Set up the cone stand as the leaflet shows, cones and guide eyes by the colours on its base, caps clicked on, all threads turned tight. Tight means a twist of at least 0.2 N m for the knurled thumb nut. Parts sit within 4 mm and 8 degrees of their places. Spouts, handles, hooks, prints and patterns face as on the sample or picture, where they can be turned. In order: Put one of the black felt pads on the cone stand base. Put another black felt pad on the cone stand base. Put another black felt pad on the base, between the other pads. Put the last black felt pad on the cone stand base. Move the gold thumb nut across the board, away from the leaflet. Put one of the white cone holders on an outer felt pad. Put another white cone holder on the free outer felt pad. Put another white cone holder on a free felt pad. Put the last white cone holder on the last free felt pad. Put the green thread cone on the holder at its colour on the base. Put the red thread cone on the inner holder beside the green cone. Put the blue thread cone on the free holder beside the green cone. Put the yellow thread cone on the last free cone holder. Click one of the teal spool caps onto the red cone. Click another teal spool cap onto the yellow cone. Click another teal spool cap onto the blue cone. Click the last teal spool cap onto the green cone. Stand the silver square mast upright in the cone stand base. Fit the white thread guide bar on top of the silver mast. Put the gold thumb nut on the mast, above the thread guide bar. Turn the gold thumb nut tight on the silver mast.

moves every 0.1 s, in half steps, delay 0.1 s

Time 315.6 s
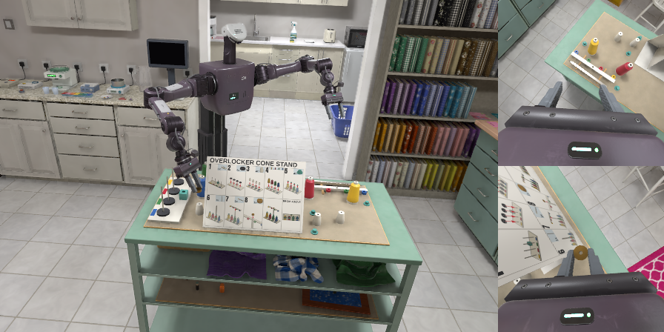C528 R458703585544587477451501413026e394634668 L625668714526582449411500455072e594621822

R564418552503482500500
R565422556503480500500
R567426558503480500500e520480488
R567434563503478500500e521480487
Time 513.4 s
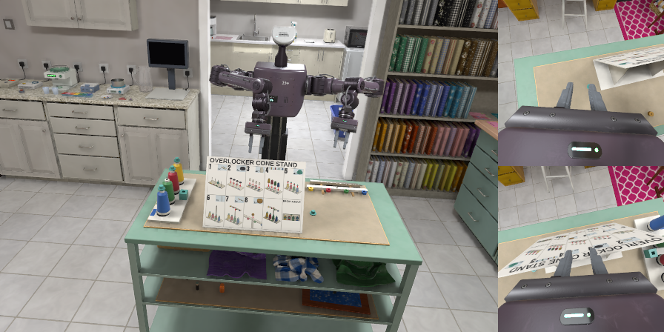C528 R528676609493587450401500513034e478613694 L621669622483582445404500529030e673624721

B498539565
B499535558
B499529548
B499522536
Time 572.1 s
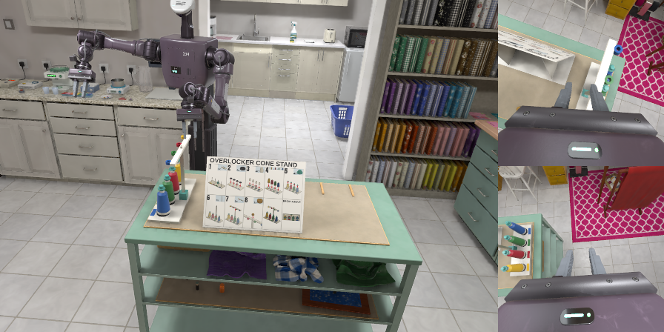C528 R305639671495582442400499507030e291592783 L442669631510585448402499481035e467672723

hold
hold
hold
hold
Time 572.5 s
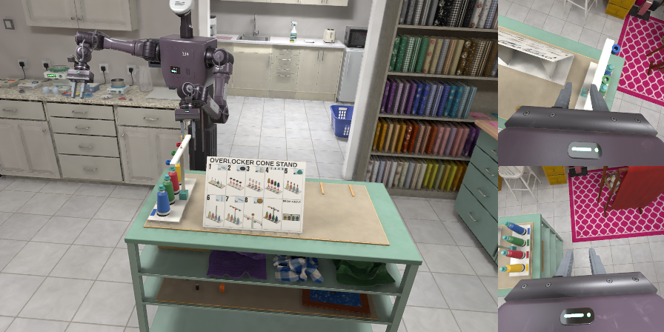C528 R303640671495582443400499507030e291592783 L440669630510585448402500481035e467672723

hold
L507502504499494501509
L513508507499488504500
R501500501 L524514512499478507500
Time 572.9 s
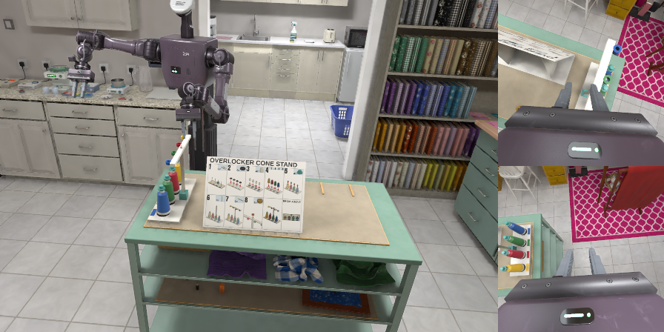C528 R303639671495582442400499507030e291592783 L441670631511585448403498476035e469672724

L533518518500468508500
L537524522499464510500
L537528522497464511500
L536530520499464510500
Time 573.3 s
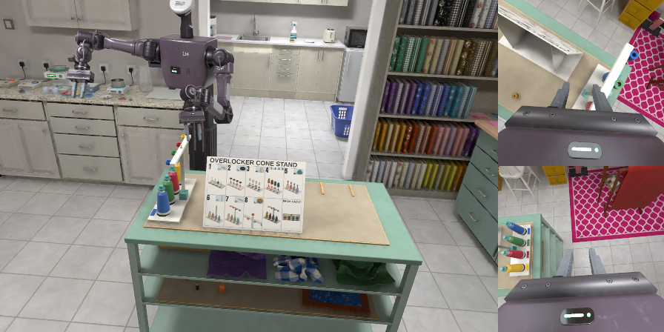C528 R303640671495582442400499507030e291592783 L447675635517585450411492455044e476674728

L536528520499464510500
L536528520499464510500
L536530520499464510500
L537530522497464511500
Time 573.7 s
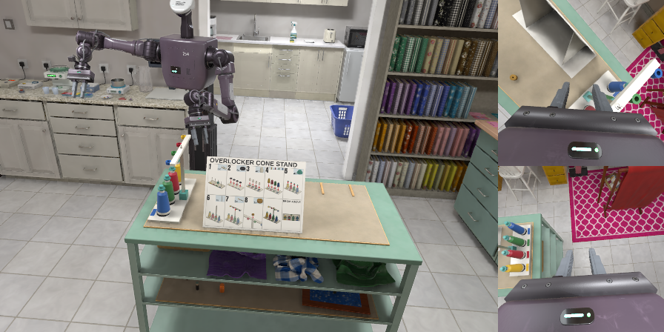C528 R303640671495582442400499507030e291592783 L456682640525586456430484430044e483675732

L536530523497464511500
L536530523500462511500
L536530520500462511500
L536530520499464510500
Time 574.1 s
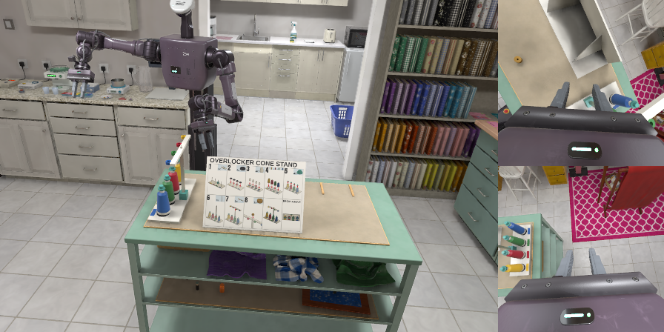C528 R303639671495582442400499507030e291592783 L462688644528588462452479415044e488675737

L535528522499464510500
L533528523499464510500
L535530522499464510500
L535530522499464510500
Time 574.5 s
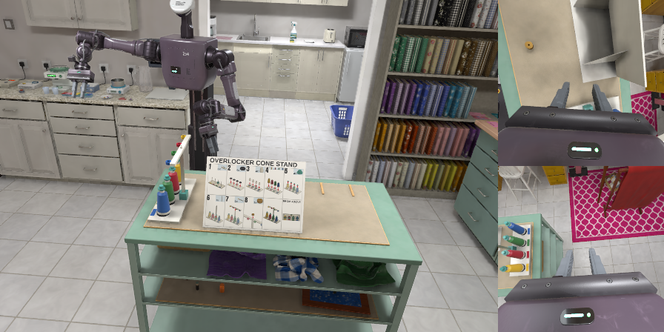C528 R303640671495582442400499507030e291592783 L470695648531590469479475406044e491676742

L535530522499464510500
L533530523497464511500
L533530523497464511500
L532528522499464510500
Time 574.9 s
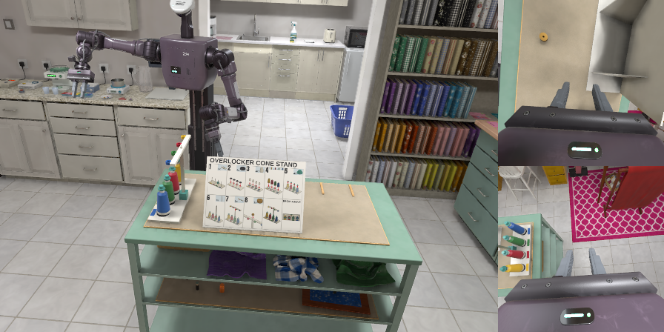C528 R303640671495582442400499507030e291592783 L478703653531592478512473404044e492676747

L533530520499462510500
L532530522499464510500
L533530523499464510500
L533530523499464510500
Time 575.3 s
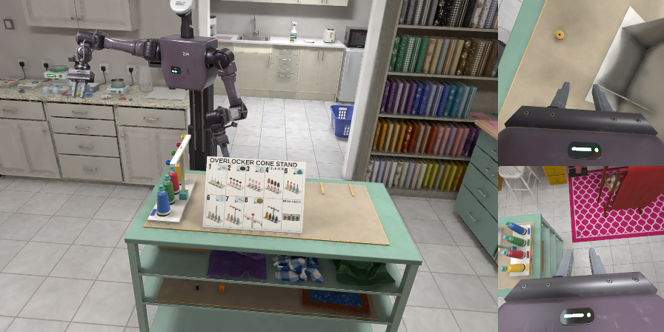C528 R303640671495582442400499507030e291592783 L484708657529594484537474411044e492677752

L532530522499464510500
L532528519499464510500
L532530522497464511500
L532530522497464511500
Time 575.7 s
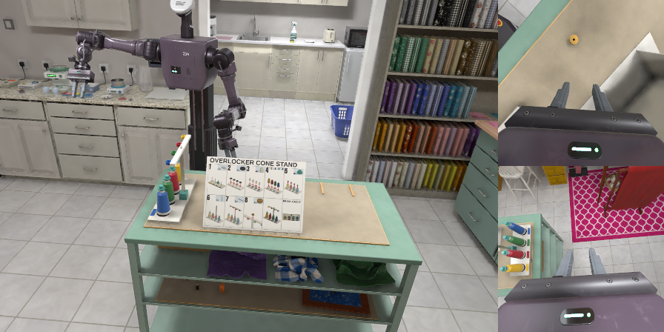C528 R303639671495582442400499507030e291592783 L491715662525596491562477425044e489678756

L530530520499464510500
L530528520499464510500
L532530522499462510500
L532530522499462510500
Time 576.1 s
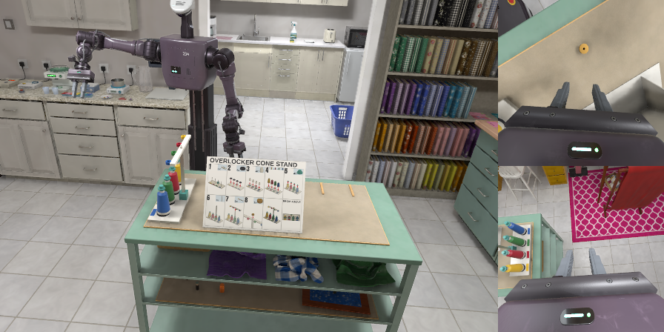C528 R303639671495582442400499507030e291592782 L497722666518598496582482446044e484679759

L532528519499464510500
L530528520499464510500
L529528519499464510500
L530530518499464510500
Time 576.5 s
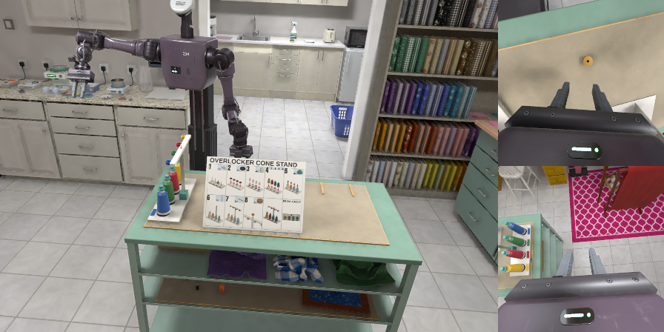C528 R303639671495582442400499507030e291592782 L505730671510599500596490475044e478680759

L532530519499464510500
L530528520497464511500
L529530519497466509500
L522546515499474507500
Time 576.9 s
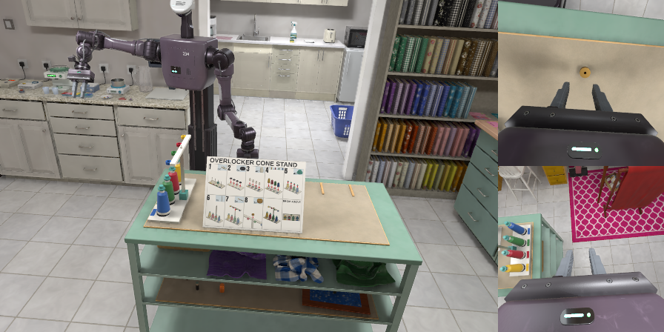C528 R303640671495582442400499507030e291592782 L511737675502600500600498503044e472680757

L516556510499482504500
L507542504
L504520501500498500500
hold
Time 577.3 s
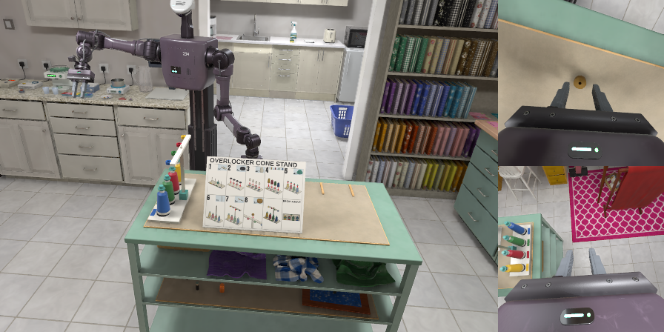C528 R303640671495582443400499507030e291592782 L513746676500600500599500511044e470680755

L501500501
hold
hold
L499504501
L497510503
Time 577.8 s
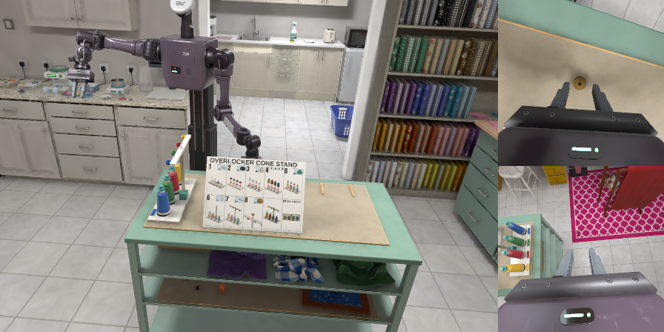C528 R303639671495582442400499507030e291592782 L513746676500600500599500511044e470680755

L497520503
L499526501
L501524501
L501516501
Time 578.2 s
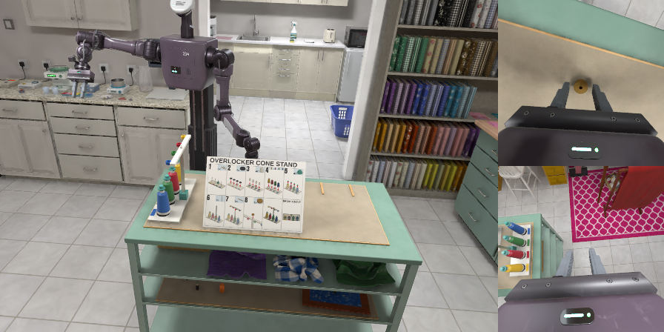C528 R303640671495582442400499507030e291592782 L512751676500600500599500511044e469680754

L501506501499500499500
hold
L500500503
L501500501500500500477
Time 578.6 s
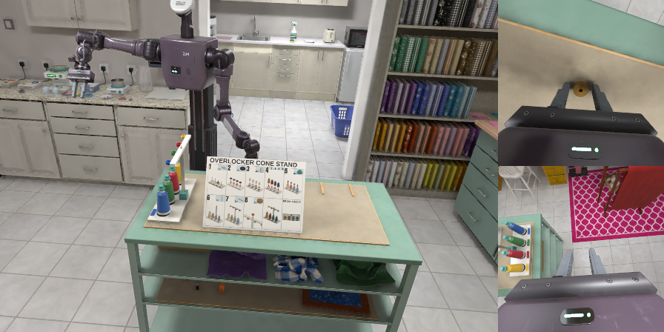C528 R303639671495582442400499507030e291592782 L512752676500600500599500511044e469680754

hold
hold
hold
hold
hold
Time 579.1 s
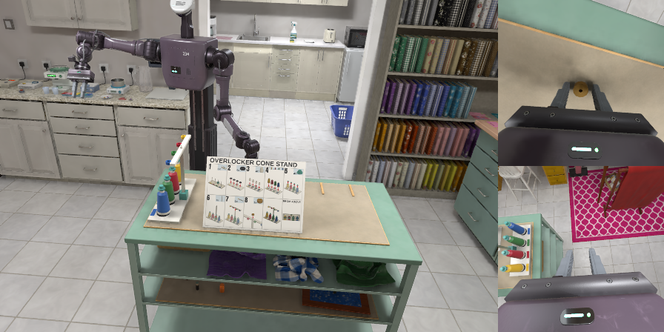C528 R303640671495582442400499507030e291592782 L512752676500600500599500511028e469680754

hold
hold
L501500501500500500493
L500500503500500500504
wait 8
L500500500
hold
hold
hold
hold
Le509500503
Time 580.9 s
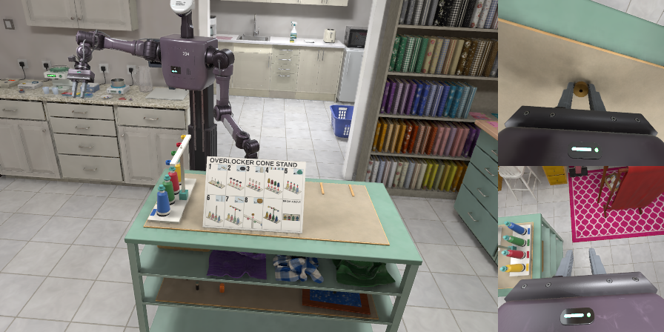C528 R303639671495582442400499507030e291592782 L512752676501600500599499511028e469680754

Le514500508
Le519500507
Le520500505
Le523500502
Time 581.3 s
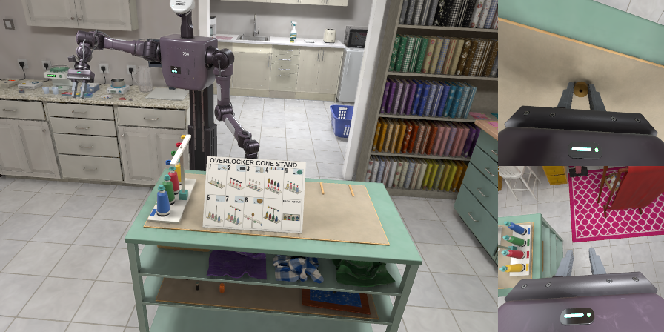C528 R303640671495582442400499507030e291592782 L512752676501600500599499511028e473680756

Le525498499
Le527498495
Le528498494
Le532496492
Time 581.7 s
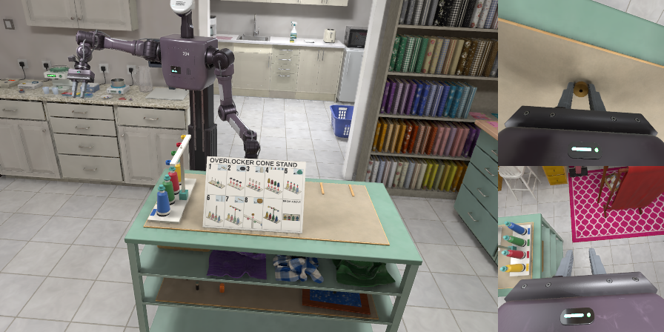C528 R303640671495582442400499507030e291592782 L512752676501600500599499511028e478680756

Le537494491
Le539492491
Le544492489
Le549488489
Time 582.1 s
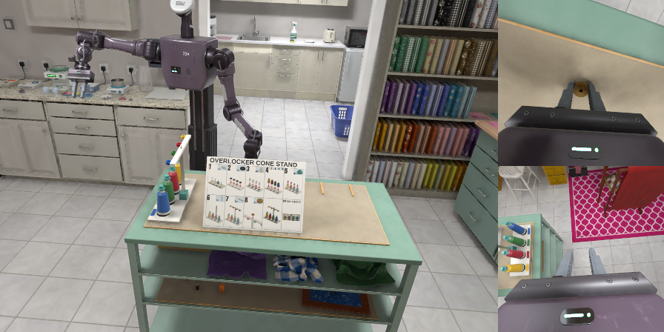C528 R303640671495582442400499507030e291592782 L512752676501600500599499511028e487678755

Le555484489
Le561480489
Le562476487
Le562472487
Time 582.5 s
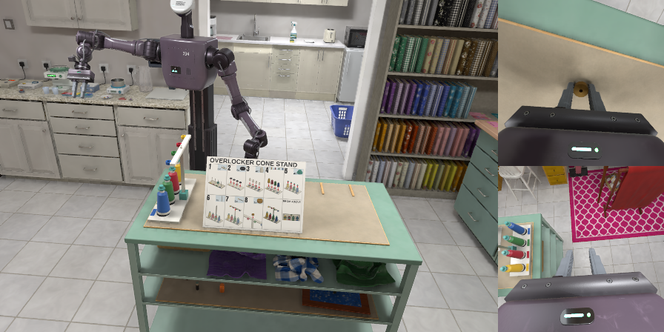C528 R303640671495582442400499507030e291592782 L512752676501600500599499511028e500674753

Le565466487
Le566462483
Le560460480
L500488503e541470486
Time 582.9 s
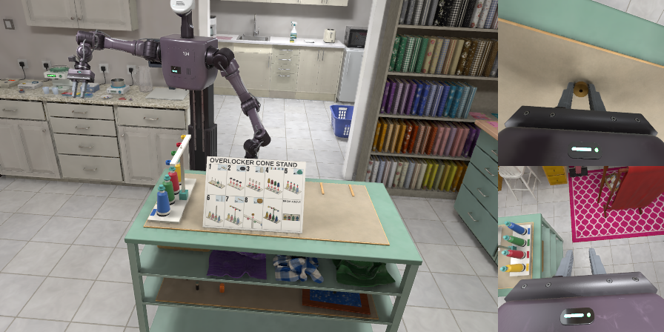C528 R303640671495582442400499507030e291592782 L512752676501600500599499511028e514666750

L499470501
L483444495497504500500
L462422491493508499500e514486494
L443414487490510499500e532470484
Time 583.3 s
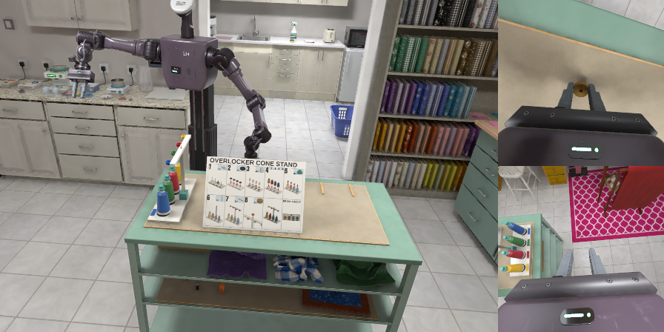C528 R304639671495582443400499507030e291592782 L510744675501600498600500509028e518663751

L435416485490510499500e533466471
L430420483490512499500e539454457
L429418482490512499500e545436444
L430418483490512499500e542426432
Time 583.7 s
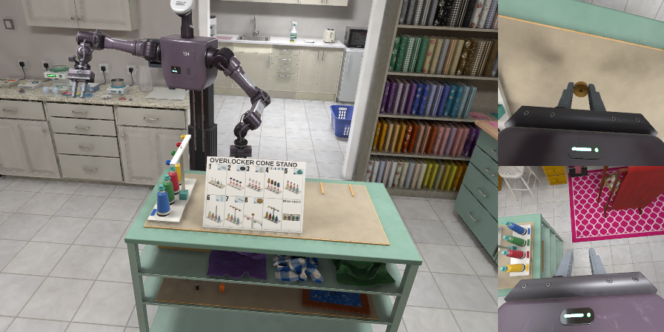C528 R303639671495582443400499507030e291592782 L495726672502599490600498500028e527652743

L430418483490514499500e532422426
L436422486490512499500e519426427
L443428487490510499500e510430432
L447436489492510500500e501436438
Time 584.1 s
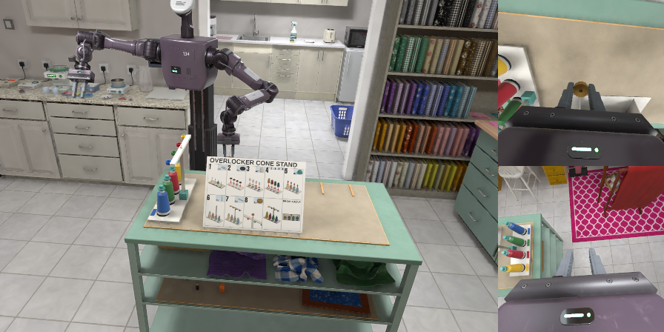C528 R303640671495582443400499507030e291592783 L479707667503598482599496491028e533635728

L457444490492508500500e494446448
L464452491493508499500e492456456
L467456494494508500500e485460458
L467456494494506500500e488458461
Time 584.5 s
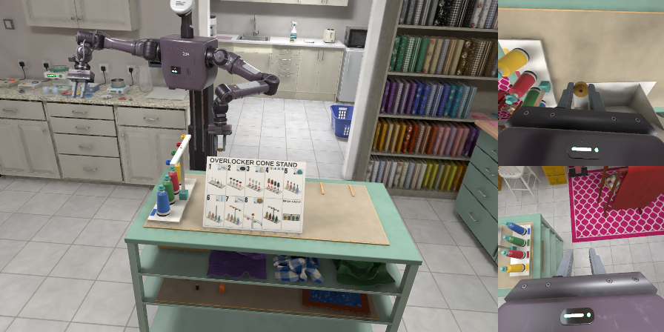C528 R303639671495582442400499507030e291592783 L470696665502597476599494485028e532624718

L467456494494506500500e482458461
L466456492494506497500e479460458
L466458492494506497500e479462461
L457454490493508499500e475458460
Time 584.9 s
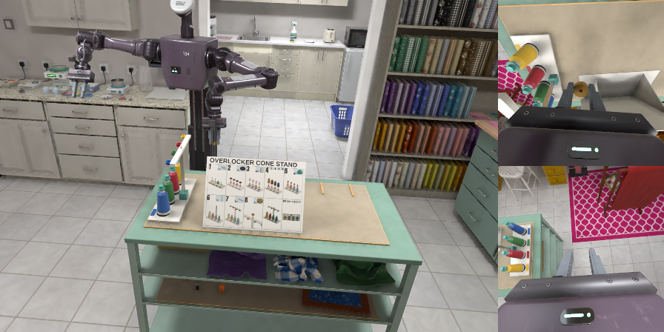C528 R303639671495582443400499507030e291592783 L462687663502596472598492481028e528614710

L440450485490512499500e461450449
L427450481486516498500e446450443
L413458478482518496500e431452440
L402468476479520496500e418450438
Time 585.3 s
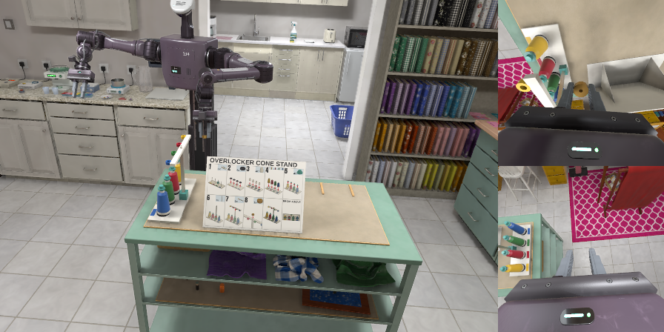C528 R303639671495582442400499507030e291591783 L449678659500593464595489472028e517604698

L396478473479522496500e405450443
L396486473479522496500e405468451
L396488473476522496500e408488460
L396490473476524496500e407494467
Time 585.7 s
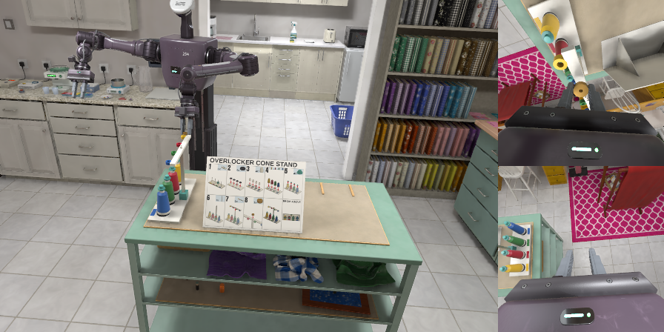C528 R303640671495582443400499507030e291592783 L426674653497586450589480460028e497596687

L397490474476526496500
L397488474474526495500
L397488474473526496500
L400488474473526496500e425502492
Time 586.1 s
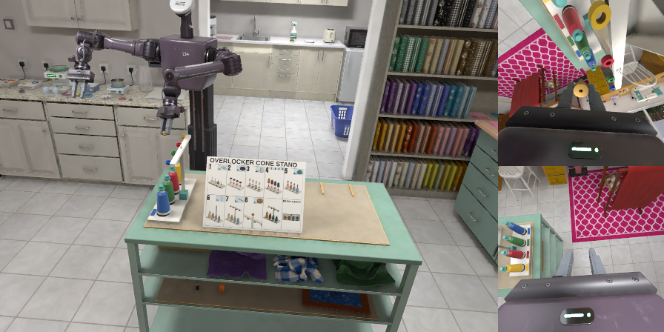C528 R303640671495582442400499507030e291592783 L403672646489576436579467448028e478596683

L407488475474526495500e433498497
L412488477474528495500e441500499
L417488477473528496500e451498503
L420486477473526496500e452498504
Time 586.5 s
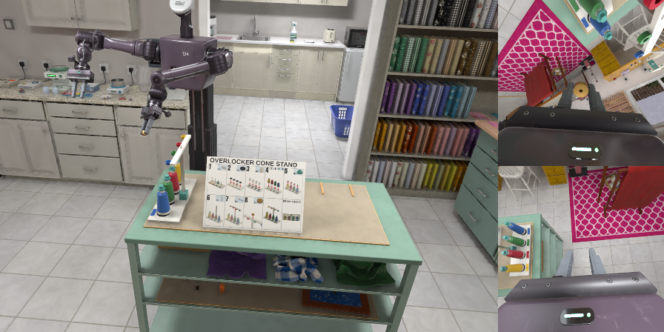C528 R303640671495582443400499507030e291592783 L381670640478563425566453441028e465595683

L424486478474526495500e451492505
L429488482474528495500
L434488482474528495500
L439488483476528494500
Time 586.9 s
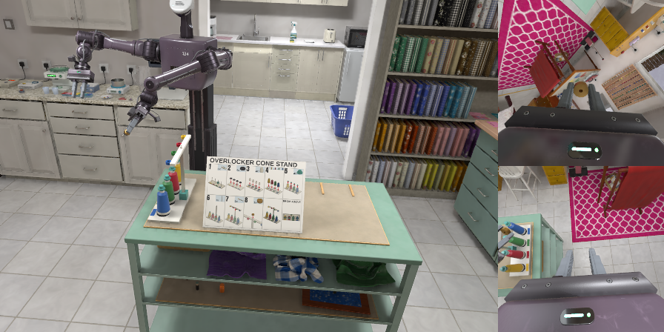C528 R303640671495582442400499507030e291592783 L362667634463546419550437441028e455593684

L444488483476528494500
L453488486477524495500
L467492491483518495500e478504506
L482494496490512496500e490508502
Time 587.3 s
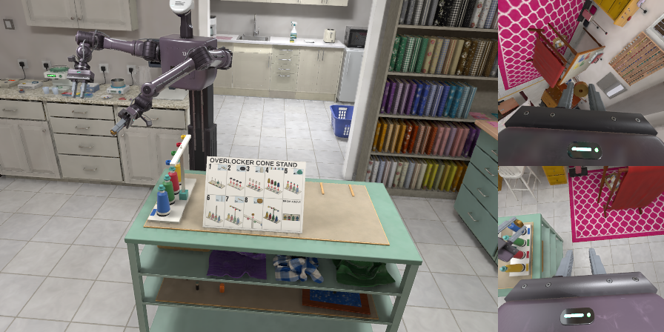C528 R303640671495582442400499507030e291592783 L351666631452536420537426444028e448591686

L496496499496506499500
hold
hold
hold
